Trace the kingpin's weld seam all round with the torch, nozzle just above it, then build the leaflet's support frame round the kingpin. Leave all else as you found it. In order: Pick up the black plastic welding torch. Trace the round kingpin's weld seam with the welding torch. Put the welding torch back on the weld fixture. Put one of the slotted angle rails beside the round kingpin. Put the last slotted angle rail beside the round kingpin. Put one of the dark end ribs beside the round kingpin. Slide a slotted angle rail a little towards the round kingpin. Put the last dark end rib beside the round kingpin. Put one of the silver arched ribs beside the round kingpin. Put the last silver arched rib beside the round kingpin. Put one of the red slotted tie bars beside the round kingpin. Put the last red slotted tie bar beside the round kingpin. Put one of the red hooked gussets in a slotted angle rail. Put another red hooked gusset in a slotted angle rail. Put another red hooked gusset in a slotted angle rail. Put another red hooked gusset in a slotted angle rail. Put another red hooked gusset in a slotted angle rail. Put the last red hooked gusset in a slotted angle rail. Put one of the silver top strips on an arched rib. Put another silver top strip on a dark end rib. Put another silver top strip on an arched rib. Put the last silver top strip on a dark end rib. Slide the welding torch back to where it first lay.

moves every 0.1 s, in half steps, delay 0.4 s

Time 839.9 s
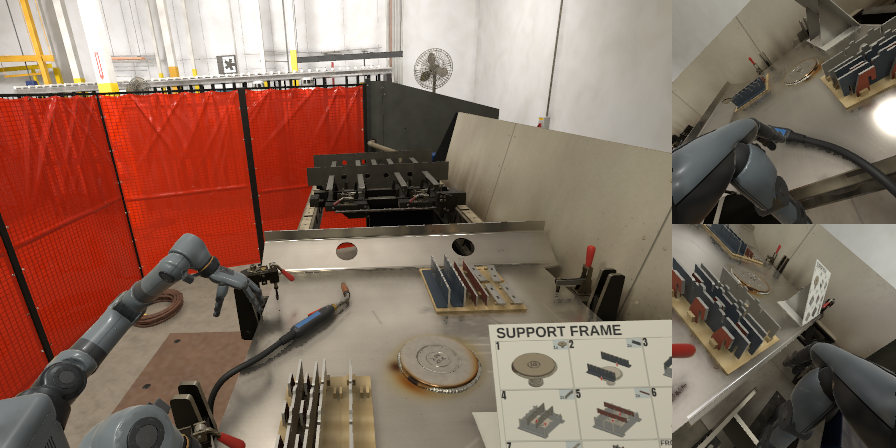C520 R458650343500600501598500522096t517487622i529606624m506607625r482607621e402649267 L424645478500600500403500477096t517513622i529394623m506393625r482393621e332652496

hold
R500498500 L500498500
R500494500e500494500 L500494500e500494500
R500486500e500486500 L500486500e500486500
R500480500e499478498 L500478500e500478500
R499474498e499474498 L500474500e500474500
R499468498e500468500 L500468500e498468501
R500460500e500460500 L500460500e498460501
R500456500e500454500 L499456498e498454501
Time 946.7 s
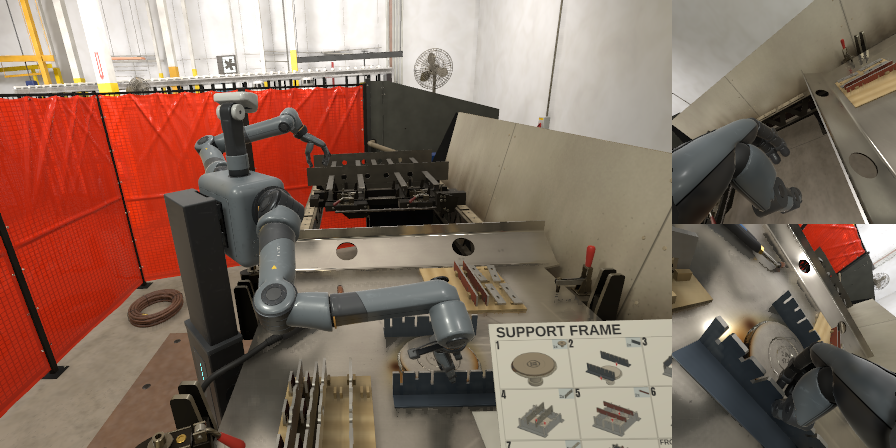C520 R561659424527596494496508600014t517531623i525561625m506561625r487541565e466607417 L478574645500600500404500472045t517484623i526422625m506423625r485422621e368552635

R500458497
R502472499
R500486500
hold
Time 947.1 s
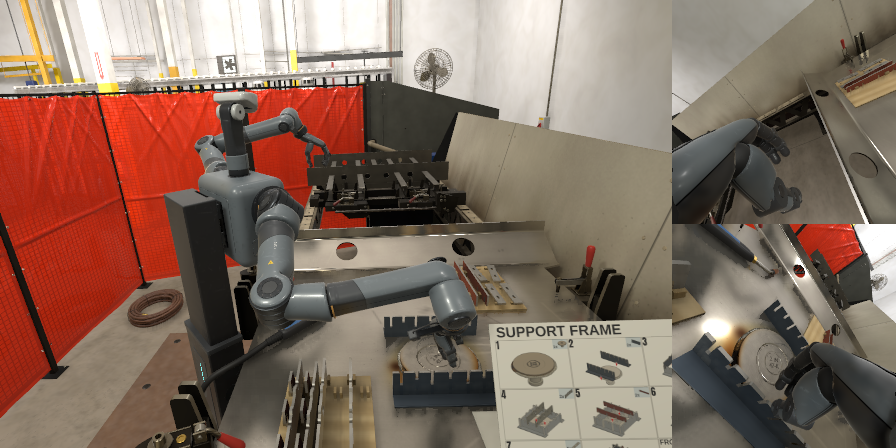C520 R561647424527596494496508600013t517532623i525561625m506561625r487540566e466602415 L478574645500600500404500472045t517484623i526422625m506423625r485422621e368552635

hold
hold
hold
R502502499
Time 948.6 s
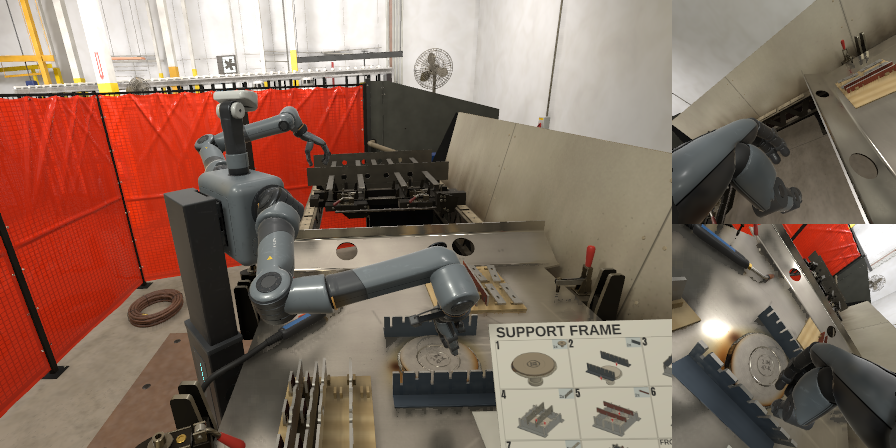C520 R561639424527596494496508600013t517532623i525561625m506561625r487540566e466599414 L478572645500600500404500472045t517484623i526422625m506423625r485422621e368550635

R500482500e500474500 L500480500e499472498
Le500492500
hold
hold
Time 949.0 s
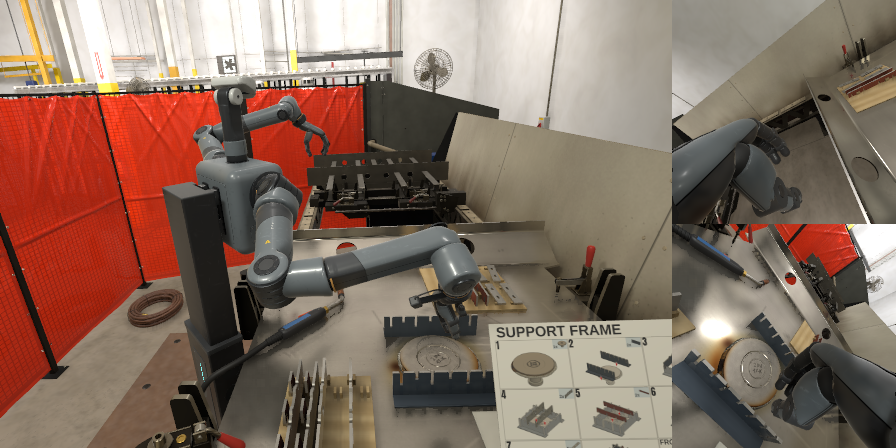C520 R561629424527596494496508600013t517532623i525561625m506561625r487540566e466589414 L478561645500600500404500472045t517484623i526422625m506423625r485422621e368540635

hold
R498500501500502500500 L500498500
R495506504498506504500e498510504
R492516512498514510500e495526510
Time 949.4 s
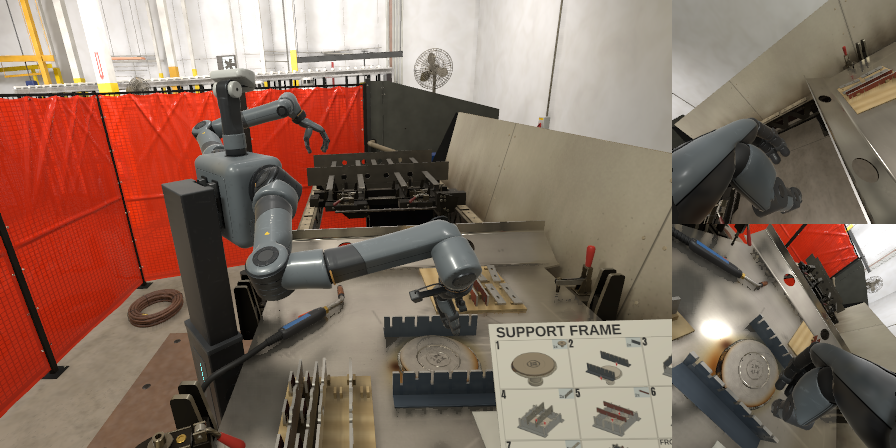C520 R561627424527596494496508600013t517532623i525561625m506561625r487540566e466585414 L478559645500600500404500472045t517484623i526422625m506423625r485422621e368537635

R490526522496522514500e493540516
R489532533494530515500e491554523
R489534546493538516500e489566533
R491532557496546517500e492574543
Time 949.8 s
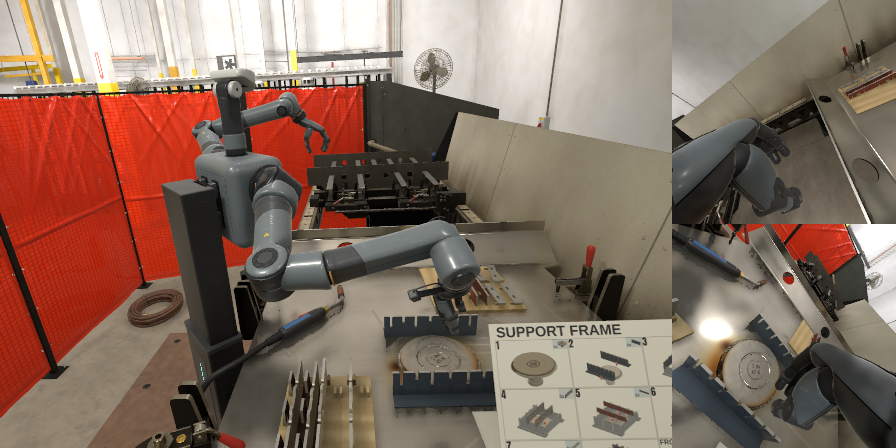C520 R560628424525597492499508600013t517532623i525561625m506561625r487540566e466586414 L478559645500600500404500472045t517484623i526422625m506423625r485422621e368537635

R497524571496552514500e496576551
R502512580501556510500e498578559
R507500586504558505500e501576567
R509488589507558502500e505570571
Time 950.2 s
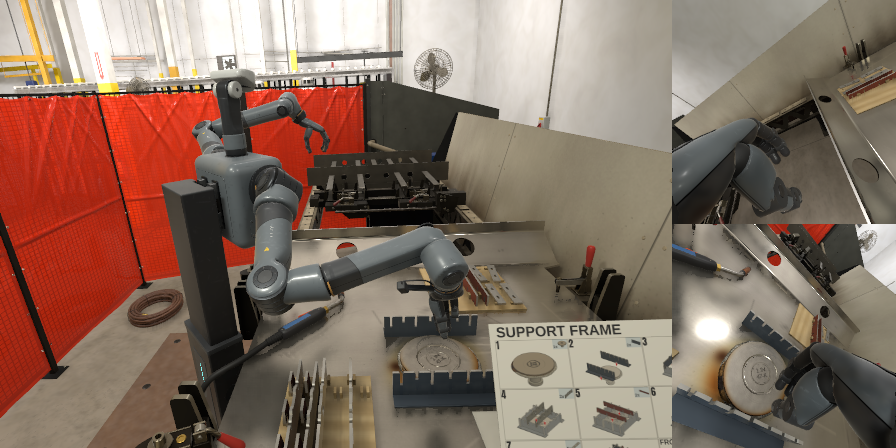C520 R557635431511598484523513596013t517532623i525561625m506561625r487540566e464597419 L478559645500600500404500472045t517484623i526422625m506423625r485422621e368537635

R510478586510556499500e505560571
R508470574513552497500e506550566
R507468562513546494500e505540559
R505472546512536495500e505528546
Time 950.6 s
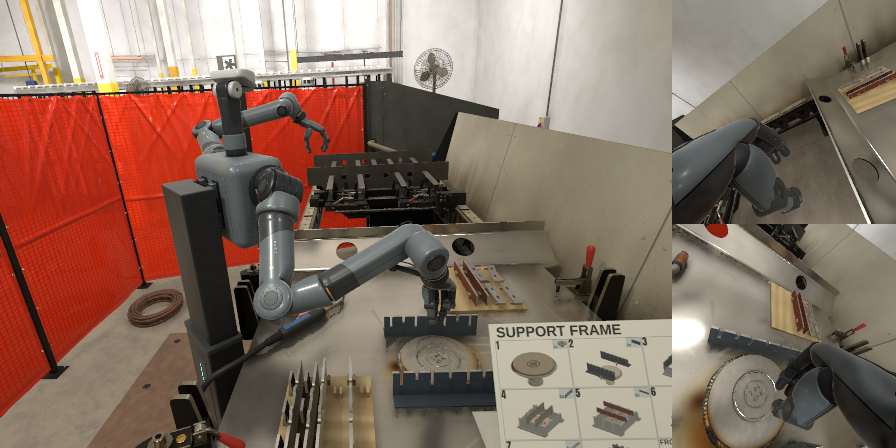C520 R557637448498599484560514579013t517532623i525561625m506561625r487540566e463614432 L478559645500600500404500472045t517484623i526422625m506423625r485422621e368537635

R502480530510522497500e503516531
R502490514506510498500
hold
R500500500500500500500
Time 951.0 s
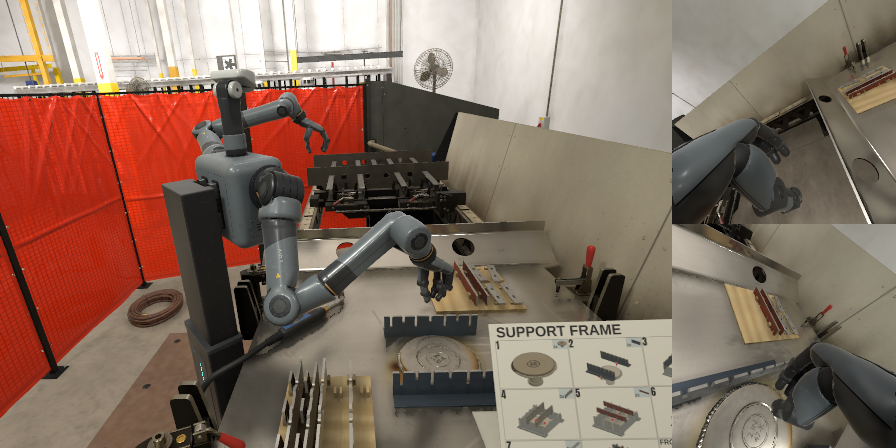C520 R558631463497600494585506553013t517532623i525561625m506561625r487540566e464625446 L478559645500600500404500472045t517484623i526422625m506423625r485422621e368537635

hold
hold
B500500497
B500500489
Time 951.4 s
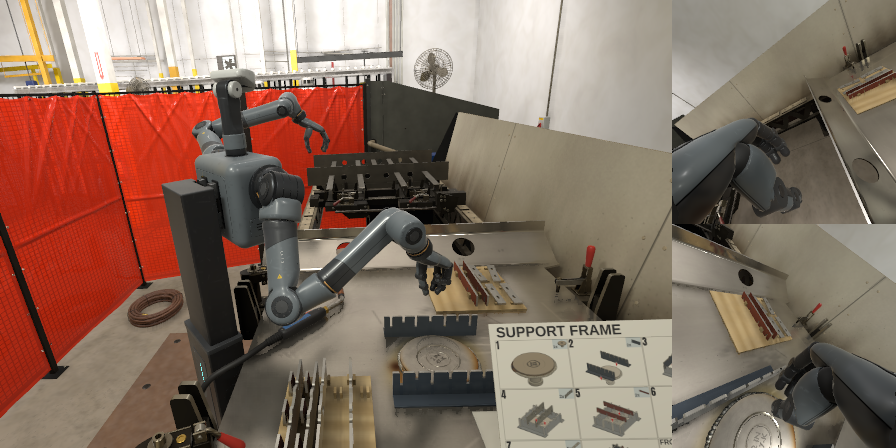C520 R559629466498600498588503547013t517532623i525561625m506561625r487540566e464627450 L478559645500600500404500472045t517484623i526422625m506423625r485422621e368537635

B500500475
R500500497 L503500497 B500500459
B500500446
R502502496 B500500437
L503498497 B500500431
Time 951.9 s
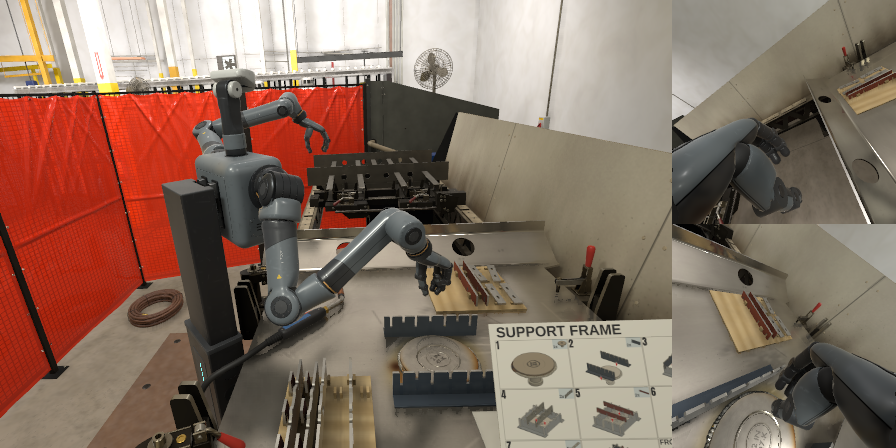C520 R558629465498600498589503546013t517532623i525561625m506561625r487540566e464627450 L479559644500600500404500473045t517484623i526422625m506423625r485422621e369537636

R497500497500502500500 B500500427
L499500498 B500500424
R497498500 L497500500 B501500422
B501500425
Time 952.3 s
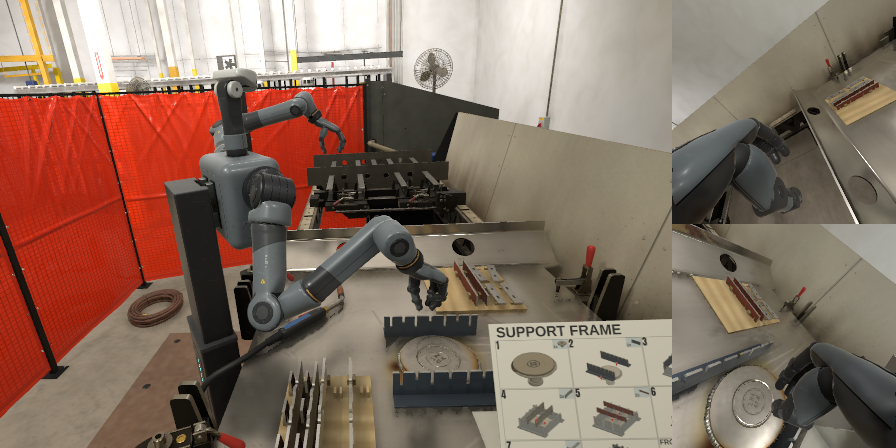C520 R549629444498600498594503533013t517532623i525561625m506561625r487540566e453627443 L498559634500600500401500487045t517484623i526422625m506423625r485422621e387537641

B501500432
B501500441
B500500455
R500498503 B499500469
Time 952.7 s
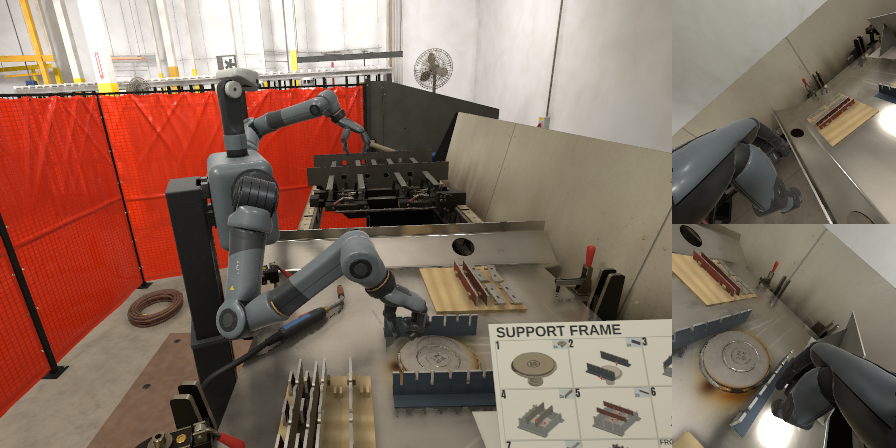C520 R530629417497600499599503511013t517532623i525561625m506561625r487540566e436627437 L520559613500600500400500508045t517484623i526422625m506423625r485422621e414537645

L494498505 B499500484
R501498504500498500500 L495498507 B495500498
B483500508
L497500503 B467499514
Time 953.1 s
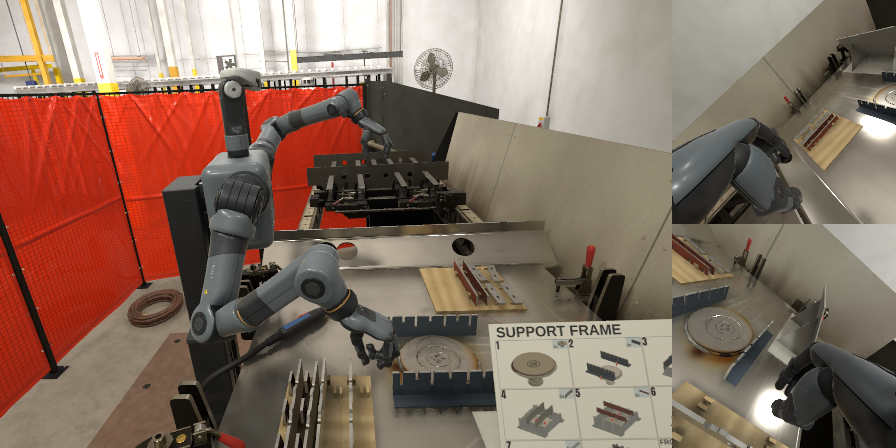C520 R511630399497600500600503493013t517532623i525561625m506561625r487540566e423627435 L537559593500600500403500526045t517484623i526422625m506423625r485422621e437537643

B454499516
B448499515
B448499514
B455499513
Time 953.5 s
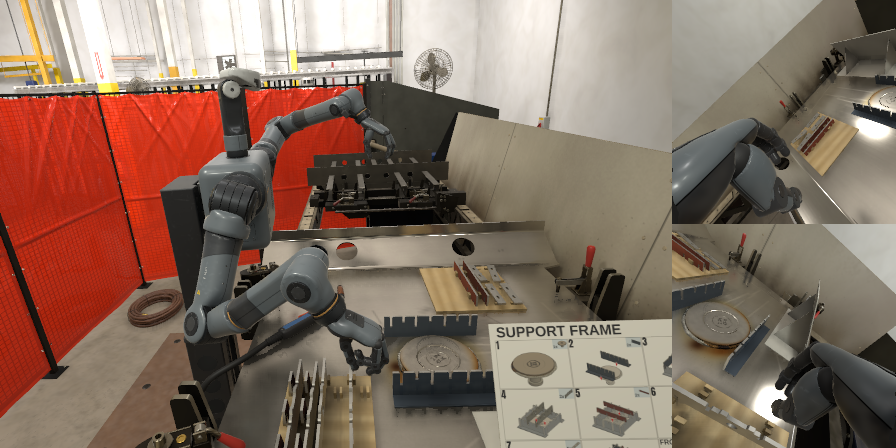C520 R507630397497600500600503492013t517532623i525561625m506561625r487540566e418627434 L537559591499600500404499528045t517484623i526422625m506423625r485422621e437537642

B467500510
B484500504
hold
hold
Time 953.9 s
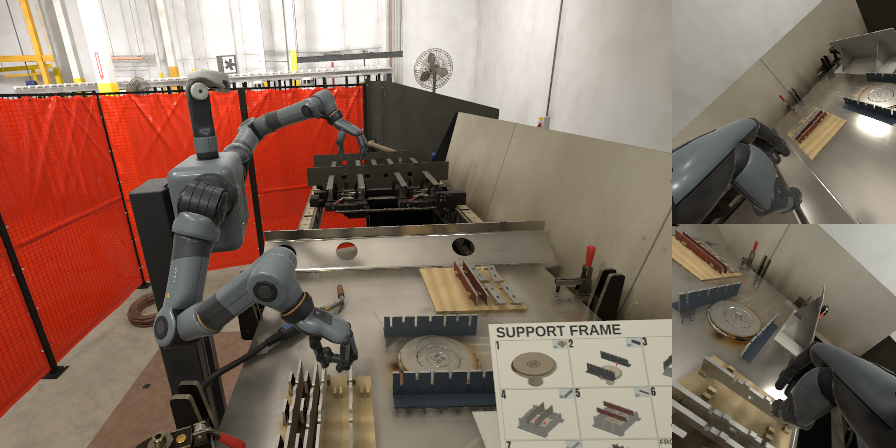C520 R490629398498600499600502497013t517532623i525561625m506561625r487540566e402627432 L509558594500600500403500523045t517484623i526422625m506423625r485422621e410537640

hold
hold
hold
hold
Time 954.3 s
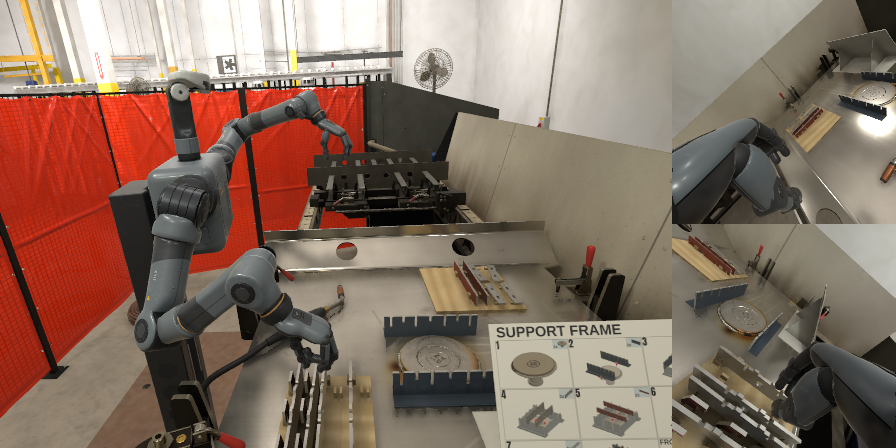C520 R484629399498600500600502498013t517532623i525561625m506561625r487540566e394627431 L499558594500600500402500522045t517484623i526422625m506423625r485422621e399537639

hold
hold
hold
R494512500
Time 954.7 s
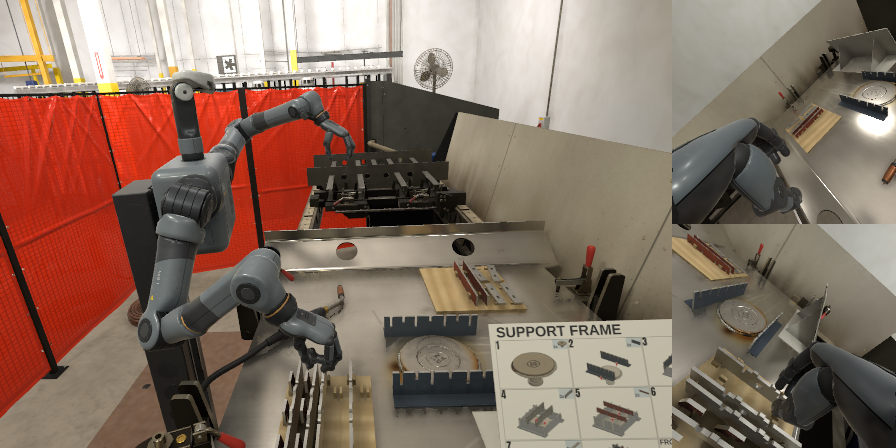C520 R484629399497600500600503498013t517532623i525561625m506561625r487540566e395627430 L501559594500600500402500522045t517484623i526422625m506423625r485422621e400537639

R487526500499502498500
R480542501500504497500
R479550502500504497500
R483558501499504498500e451492523
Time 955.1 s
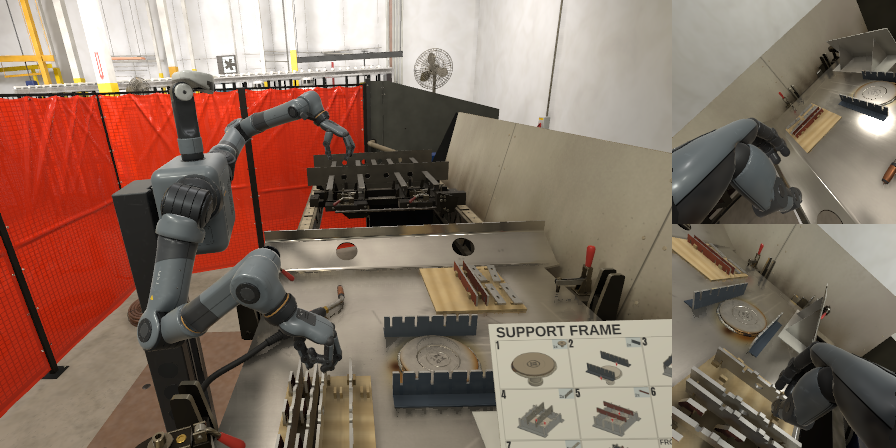C520 R485629399497600499600503498013t517532623i525561625m506561625r487540566e395627430 L501559594500600500402500522045t517484623i526422625m506423625r485422621e400537639

R488558502499504498500e451486510
R492550499e462484501
R494538500e469484492
R497518500e482488491
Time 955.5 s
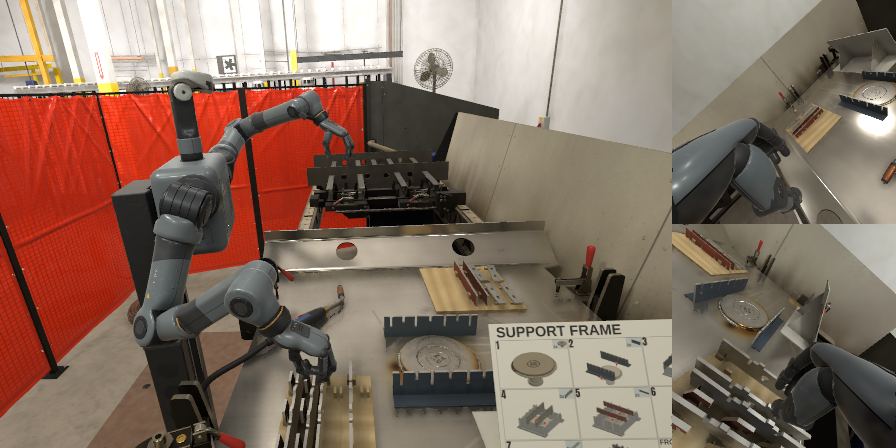C520 R481637399498600499600501496013t517532623i525561625m506561625r487540566e389628436 L500559594500600500402500522045t517484623i526422625m506423625r485422621e400537639

hold
hold
hold
R500512500t500501500i500499500m500499500
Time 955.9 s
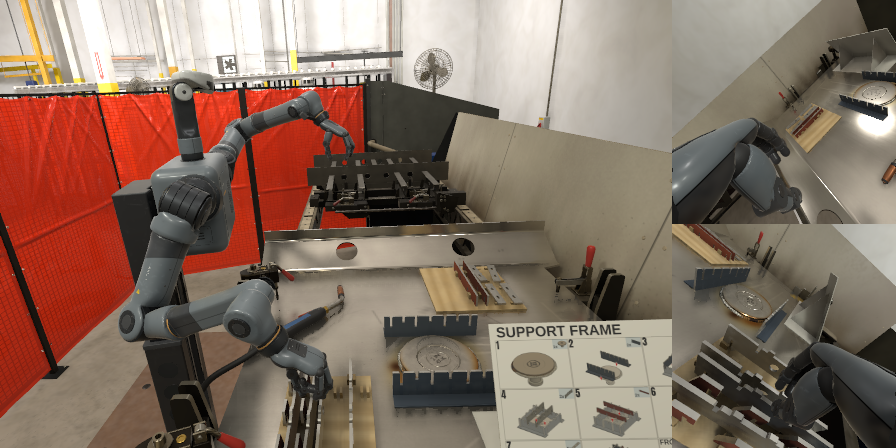C520 R479648399499600499600501495013t517532623i525561625m506561625r487540566e380625437 L501559594500600500402500522045t517484623i526422625m506423625r485422621e400537639

R499524498498500501500t501507499i500496499m500496499r500500499
R499528498t500501500i500498500m500499500r500500501
R500522500t501507498i500496499m500496499r500500499
R501520502t499498500i500501500m500502501r500500501
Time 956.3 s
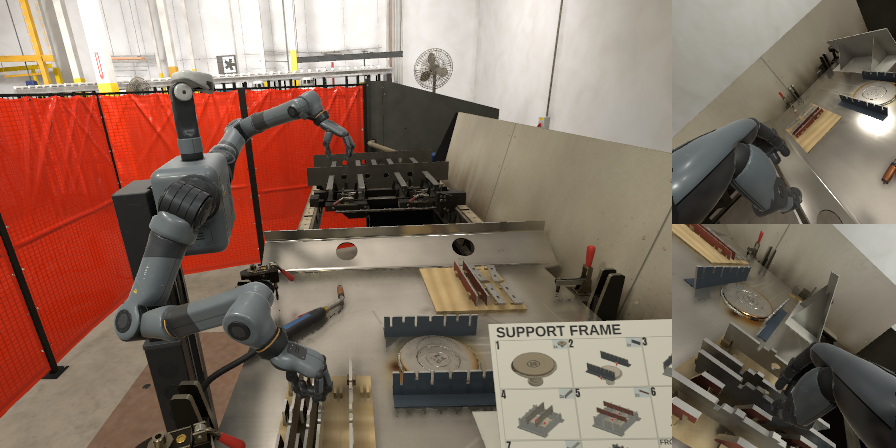C520 R479649399499600499600501495013t517532623i525561625m506561625r487540566e379624436 L501559594500600500402500522045t517484623i526422625m506423625r485422621e400537639

R501520502t499498501
R500524500m500504502e496498498
R500530500m500504503e491494492
R497534500m500504503e488490489
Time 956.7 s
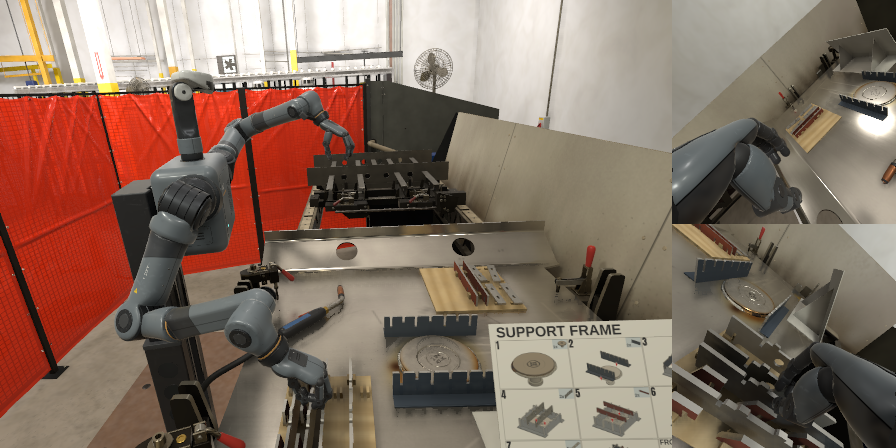C520 R479653398499600498600501495006t517536623i525558624m506558624r487540567e379624437 L501559594500600500402500522045t517484623i526422625m506423625r485422621e400537639

R496538498m500506504e489492491
Rm500510505e495496491
R503524497m500511504
Rm500511503
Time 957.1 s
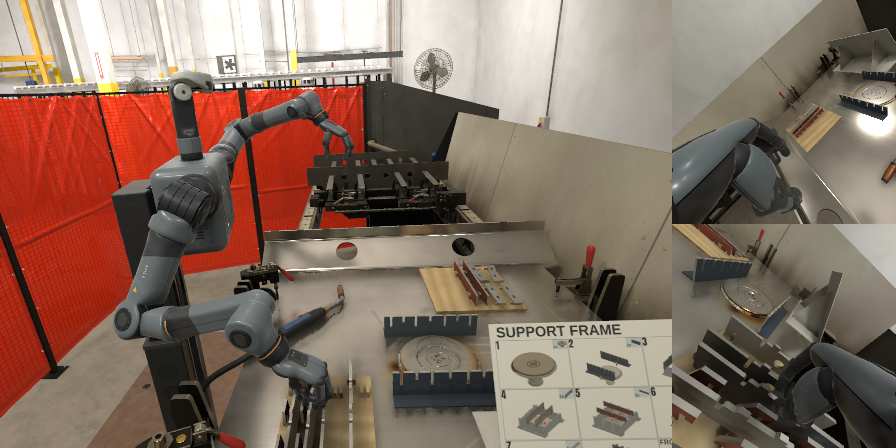C520 R480653399501600496600499495007t516534624i525560624m506556623r487540567e378624437 L500559595500600499402500522045t517484623i526422625m506423625r485422621e400537639

Rt500497501m500511504
Rt501495501m500511504
Rt500496501i500496500m500504502
Rt500496501m500501500
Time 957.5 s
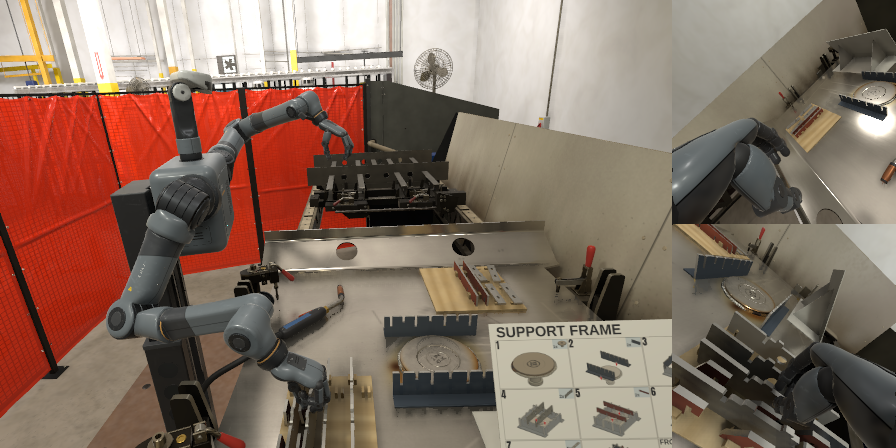C520 R479655399501600497600499494004t517537623i525560624m506555624r487540567e376622435 L500559595500600500402500522045t517484623i526422625m506423625r485422621e400537639

Ri500496500
Rt501505499i500497499m500496499r500500499
Rt502515494i499492496m500492496r500500497
Rt504525488i499487494m500487493
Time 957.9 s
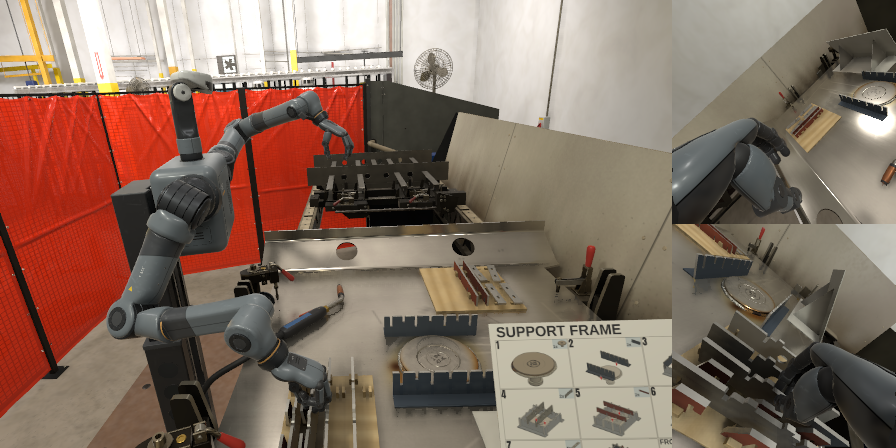C520 R479656399501600497600499494003t517539622i525559624m506558625r487540567e376623436 L500559595500600499402500522045t517484623i526422625m506423625r485422621e400537639

Rr500500497
Rr500500497
Rt504524489r500500497
hold
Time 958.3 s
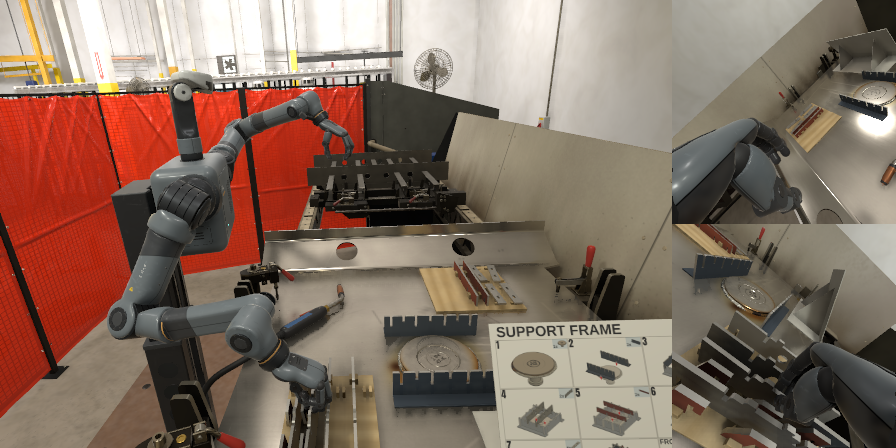C520 R480656399501600497600499495001t517539622i524557624m506556624r487540566e377623435 L500559595500600500402500522045t517484623i526422625m506423625r485422621e400537639

Rr500500497
Rt503519492i499491496m500490495
Rt501508498i500496499m500496499r500501500
Rt500499500i500501500m500501500r500500502
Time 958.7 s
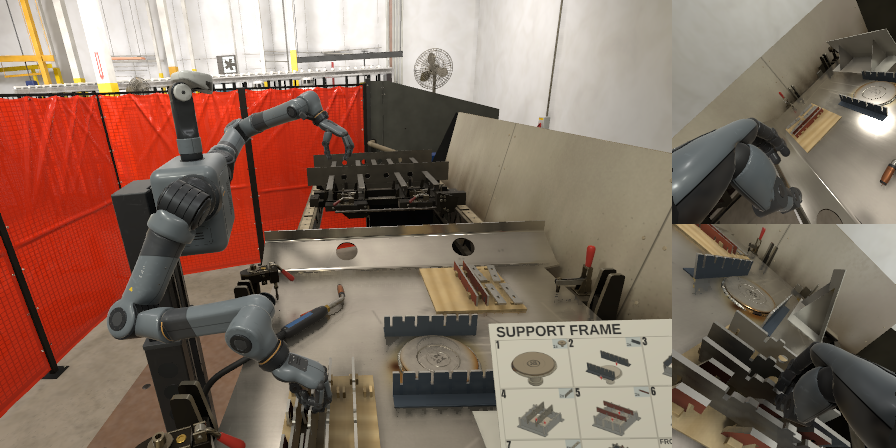C520 R480656399501600497600499495000t517540622i524556624m506556624r487540562e376623436 L500559595500600500402500522045t517484623i526422625m506423625r485422621e400537639

Ri500501500m500501500
Rt500498500i500502500m500502500
Rt500497500i500502500m500503500
Rt500493501i500505500m500507500
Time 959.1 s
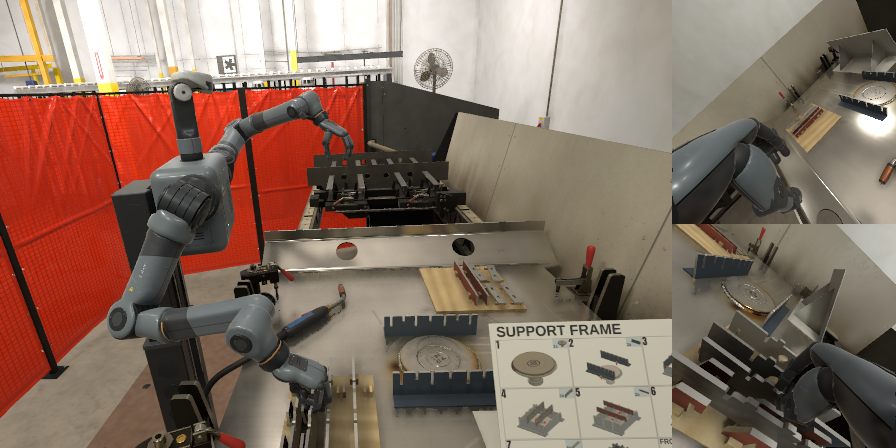C520 R480656399501600497600499495000t517540622i524557624m506556624r487540560e377623435 L500559595500600500402500522045t517484623i526422625m506423625r485422621e400537639

Rt500489502i501506500m500510501r500500503
Rt500485502i500504500m500511501r500500504
Rt500482503m500512502r500500504
R500514497t500479504i500501500m500513502
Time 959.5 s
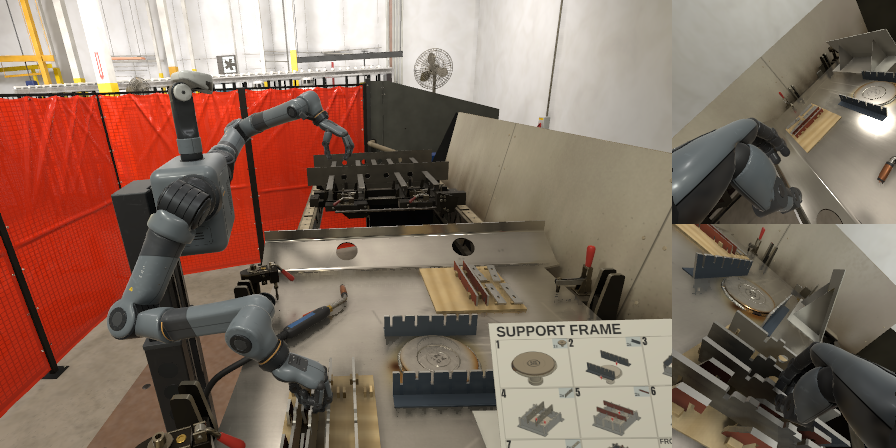C520 R480656399501600497600499495002t517540621i525559624m506557624r487540562e376623436 L500559595500600500402500522045t517484623i526422625m506423625r485422621e400537639

R500506497t499477505m500515503
R500494497t499474505m500516503r500500501
R500482497t499472506m500517504
R499474498t498471505m500518505
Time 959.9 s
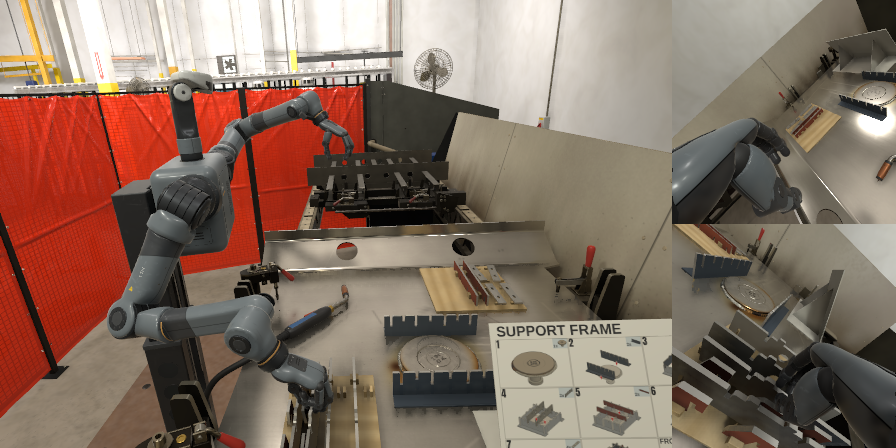C520 R480656399502600497600498494004t518540620i525564624m506558622r487540565e376623436 L500559595500600500402500522045t517484623i526422625m506423625r485422621e400537639

R499474498t498482503m500515504
R502470499t499505500m500502501
R502468499t500514499m500492499
R500472500t500514498m500489498
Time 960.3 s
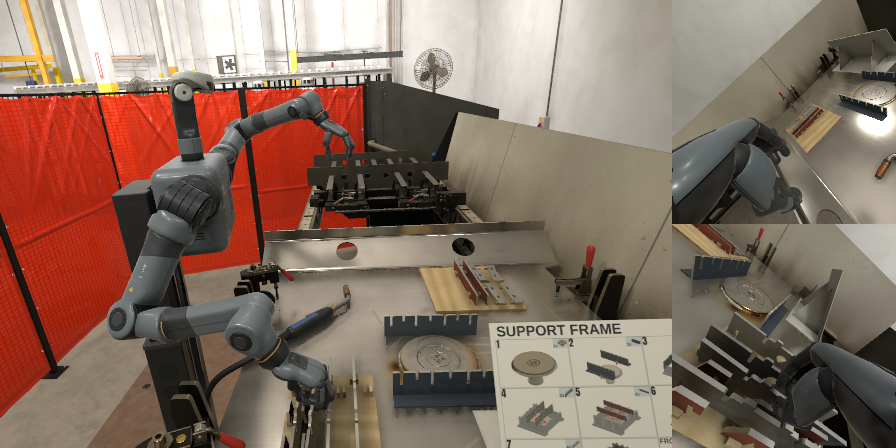C520 R480654398500600498600500494017t518531623i525565624m506563623r487540566e376622435 L501559594500600500402500522045t517484623i526422625m506423625r485422621e400537639

R498484501
Rt500504499
hold
hold
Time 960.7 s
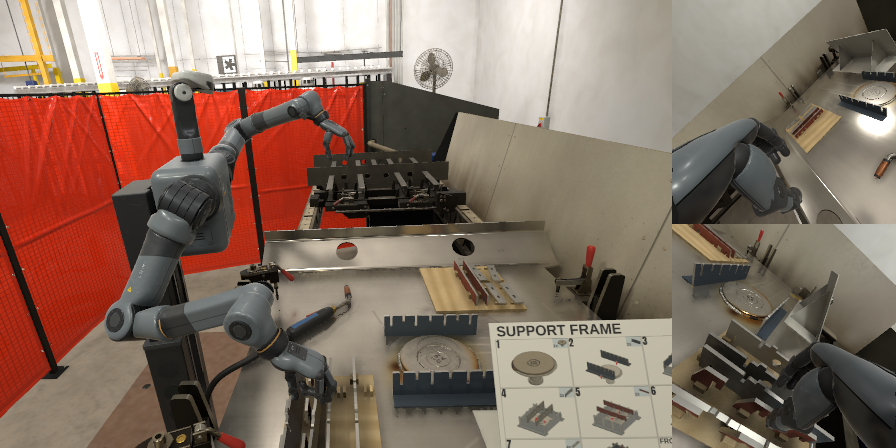C520 R480648398499600498600501495033t516520625i525565624m506573626r487540567e377621432 L501559594500600500402500522045t517484623i526422625m506423625r485422621e400537639

hold
Rt500504500i500497501m500496500
R499500498
Rt500503499i500501500m500498499
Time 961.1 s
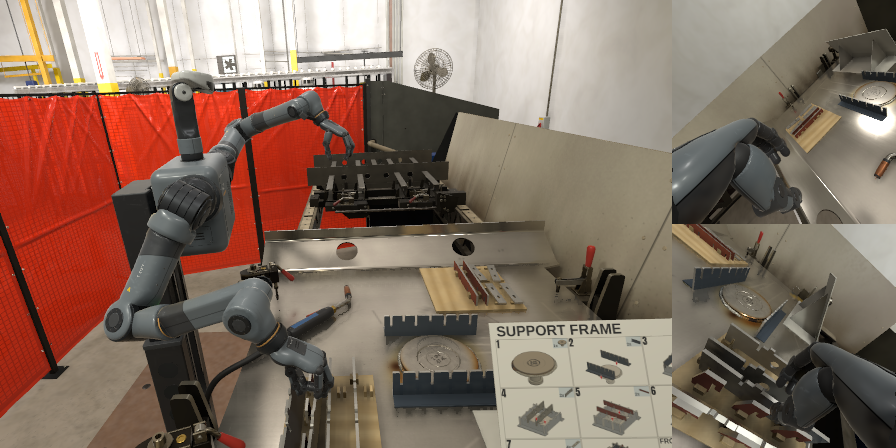C520 R479646399499600498600501495021t517528624i525565624m506566625r487540567e377621431 L501559594500600500402500522045t517484623i526422625m506423625r485422621e400537639

Rt501510497i500496498m500495498r500500498
R500504500t500501500i500499500m500499500r500500501
R500514500t500498501m500500501r500500501
R498518501r500500501
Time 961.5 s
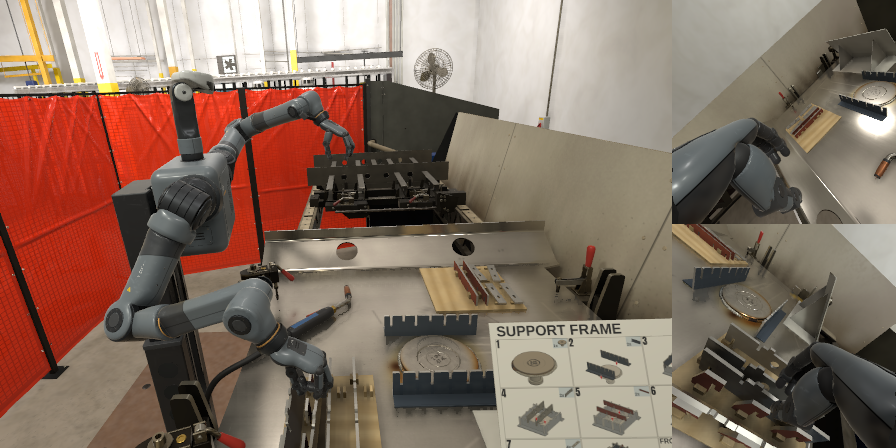C520 R479646399499600498600501495016t517531624i525563625m506563625r487540567e377621431 L501559594500600500402500522045t517484623i526422625m506423625r485422621e400537639

R498512501
hold
hold
hold
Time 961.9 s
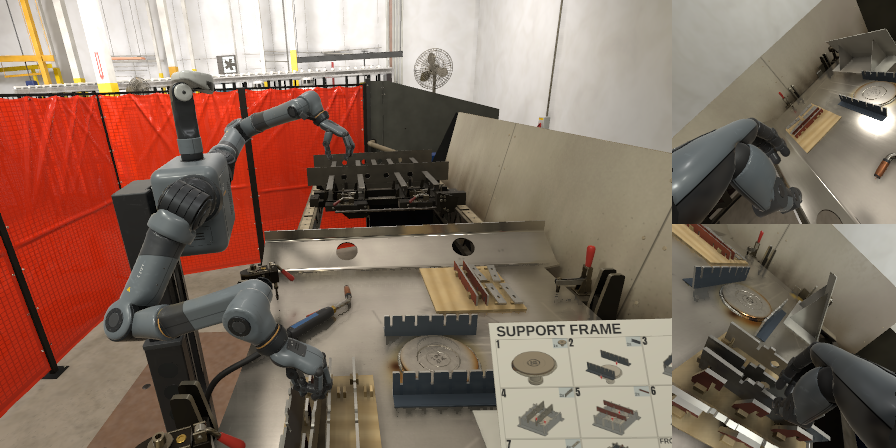C520 R479647398498600498600501495010t517534623i525562625m506561624r487540567e377621432 L501559594500600500402500522045t517484623i526422625m506423625r485422621e400537639

R507504486t500503499i500498499m500499499
R511508475499500498500t500507498i500496499m500497499r500500498
R511512473t500503500i500498500m500499500r500500499
R506514479t501505499i500498500m500498500r500500499
R504516489t501508498i500496499m500496499r500500497
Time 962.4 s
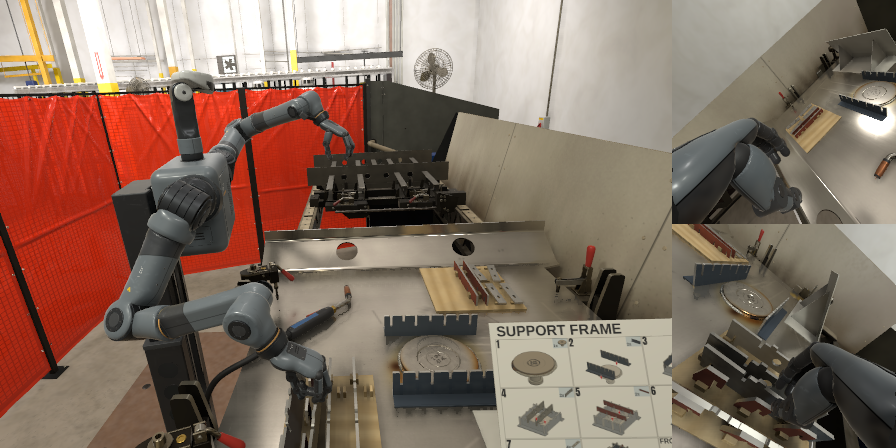C520 R479649399499600498600501495013t517532624i525562625m506561625r487540567e377621432 L501559594500600500402500522045t517484623i526422625m506423625r485422621e400537639

R502516499t500497500i500501500m500500501r500500501
R498516501t499495501
R497518503t499493502m500502501
R498518501i500501500
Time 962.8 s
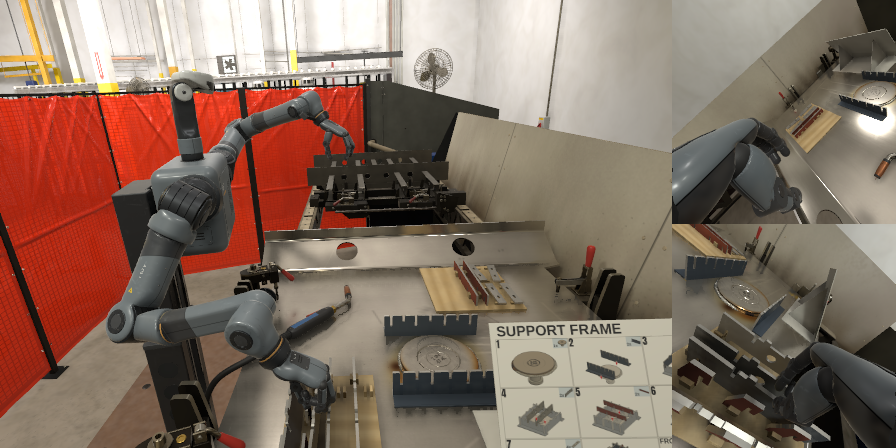C520 R481651393499600498600501495006t517536623i525559624m506560624r487540566e379621430 L501559594500600500402500522045t517484623i526422625m506423625r485422621e400537639

R497516500t500499500
R496516501
R496518501
R500512500
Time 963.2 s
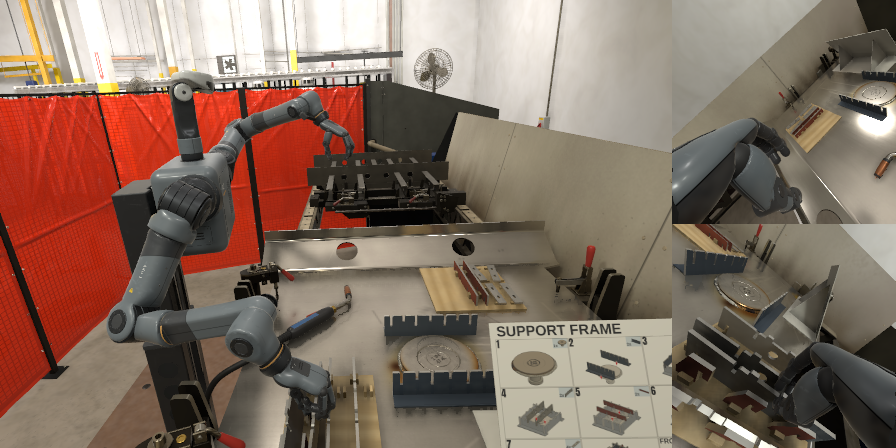C520 R481654393499600498600501495009t517535623i525560624m506560625r487540566e379622431 L501559594500600500402500522045t517484623i526422625m506423625r485422621e400537639

hold
Rm500504501
hold
Rm500505501
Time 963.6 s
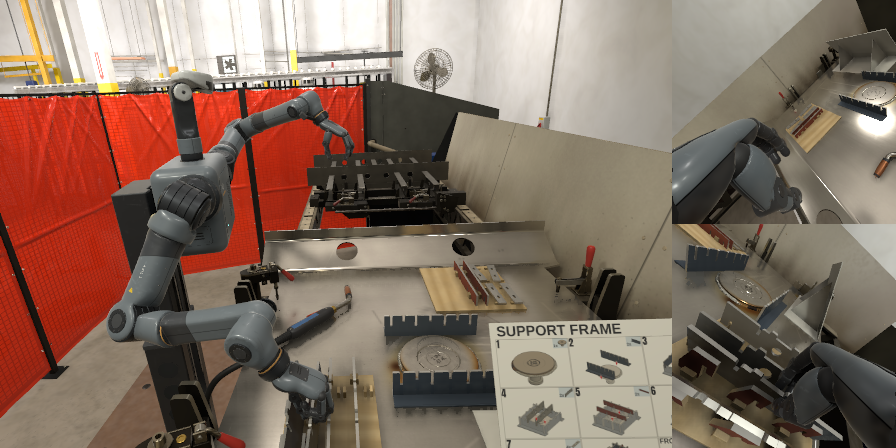C520 R480657393500600497600500495009t517534623i525560624m506557624r487540567e378622432 L500559594500600500402500522045t517484623i526422625m506423625r485422621e400537639

Rm500505501
Rt500504501i500496501m500497501
Rt500504500i500496500
Rt500502500i500495500m500495500
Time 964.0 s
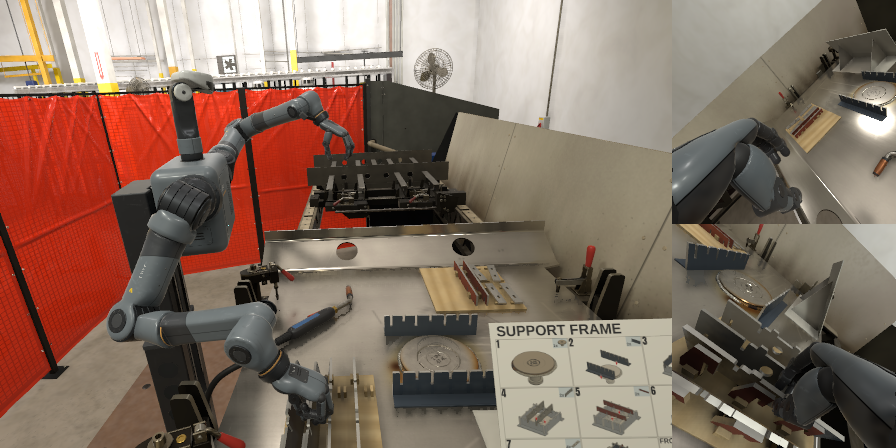C520 R480658393500600498600500494009t517533623i525560624m506558624r487540567e378622433 L501559594500600500402500522045t517484623i526422625m506423625r485422621e400537639

Rt500499500i499494500
Rt502512496i500495498m500495497r500500499
Rt503524491i499491495m500491495r500500497
Rt505533485i499488493m500488493
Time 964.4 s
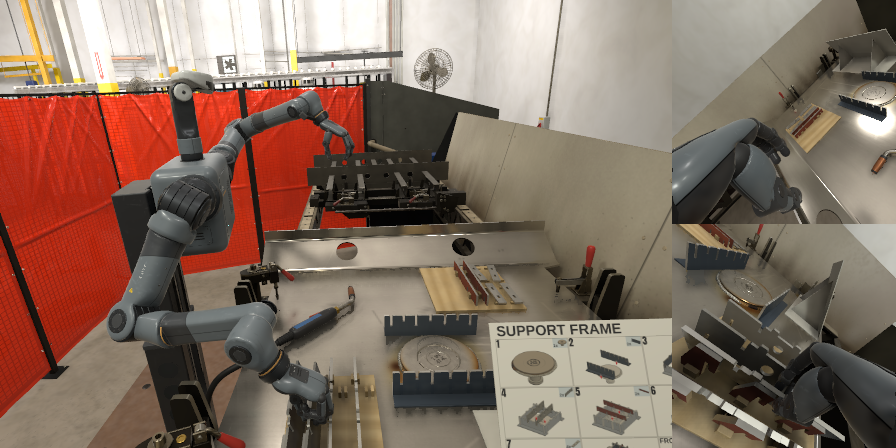C520 R480658393499600498600500495006t516535624i524557625m506557625r487540567e378622433 L501559594500600500402500522045t517484623i526422625m506423625r485422621e400537639

Rt504530487i499487494r500500497
Rt504528487m500487493r500500497
Rr500500497
Rr500500497
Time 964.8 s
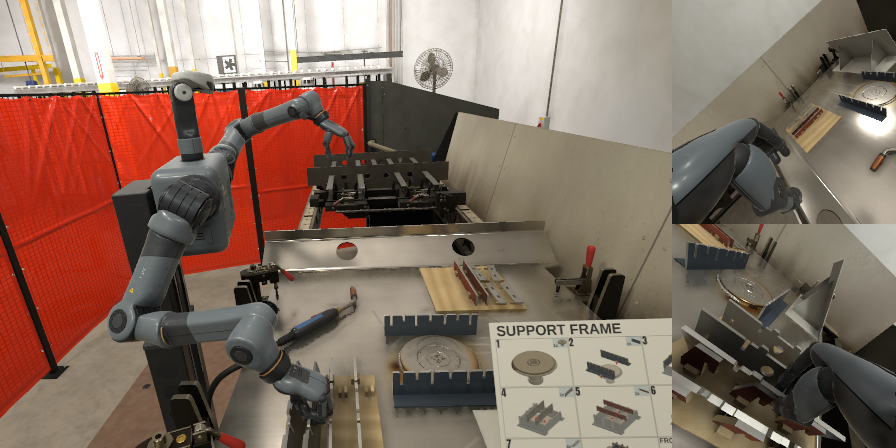C520 R480658393499600498600501495002t516536623i524554624m506555624r487540566e378622433 L501559594500600500402500522045t517484623i526422625m506423625r485422621e400537639

R497498500
Ri499486494r500501497
R497498500
hold
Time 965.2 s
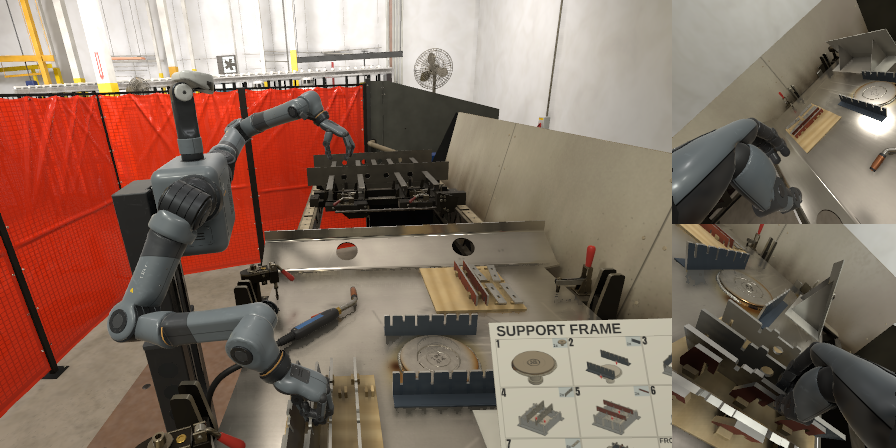C520 R481658393499600498600500495000t516538623i524555624m506555624r487540562e378622433 L501559594500600500402500522045t517484623i526422625m506423625r485422621e400537639

Rr500501498
hold
R499494498
R500484500
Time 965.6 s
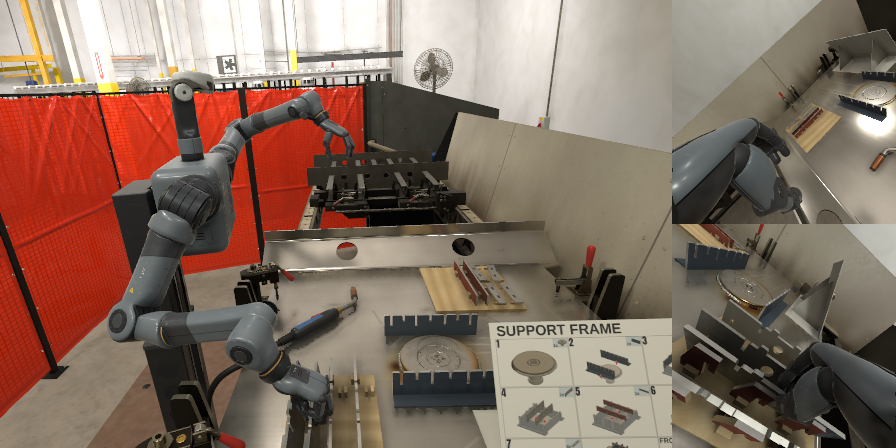C520 R480658393499600498600500495000t516538623i524555624m506555624r487541558e378622433 L501559594500600500402500522045t517484623i526422625m506423625r485422621e400537639

R502474499500498500500
R503468500
R503468500
R503464500500498500500
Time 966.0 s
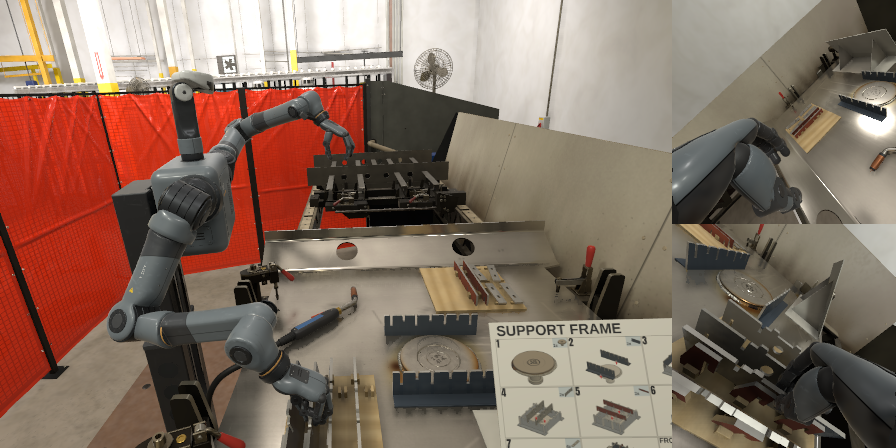C520 R480658393499600498600501495000t516538623i524555624m506556624r487542556e378622432 L501559594500600500402500522045t517484623i526422625m506423625r485422621e400537639

R501470502
R501482502
hold
hold
